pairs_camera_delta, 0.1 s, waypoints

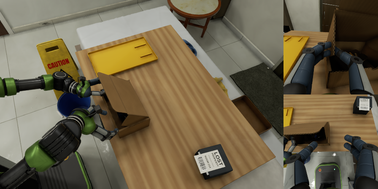R -123 103 739, 56 14 82, 47 76 -45, 69, tips 0 -44 145, 12 43 146, -12 43 147. L -169 -46 1007, 96 -17 23, 27 82 -51, 0, tips 0 10 143, 12 -5 146, -12 -5 143. Base. Camera 1775, 4 -53 -85

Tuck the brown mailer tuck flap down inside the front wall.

R: position x=+16 y=-128 z=+62 rotation rx=-14.3 ry=-14.5 rz=+7.0 grip=+1 thumb thumb_x=+0 thumb_y=+0 thumb_z=+0 index index_x=+0 index_y=+0 index_z=+0 middle middle_x=+0 middle_y=+0 middle_z=+0 | L: position x=+1 y=+1 z=+1 rotation rx=+0.0 ry=-0.2 rz=+0.4 grip=+1 thumb thumb_x=+0 thumb_y=-18 thumb_z=-10 index index_x=+0 index_y=+20 index_z=-10 middle middle_x=+0 middle_y=+7 middle_z=-3 | base forward=+0 left=+0 turn_left=+0.0
